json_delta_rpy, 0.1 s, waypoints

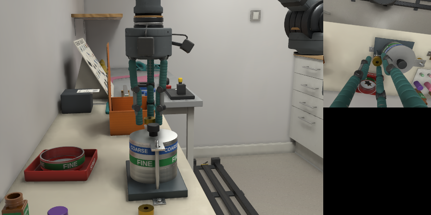R 599 -11 122, 1 0 -100, -76 65 0, 34. Camera 663 745 325, -12 -97 -23, -99 12 -1

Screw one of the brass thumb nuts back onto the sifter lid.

{"arm": {"position": {"x": -0.1, "y": 0.0, "z": -0.4}, "rotation": {"roll": -0.1, "pitch": 0.1, "yaw": 1.6}, "grip": 0.16}}
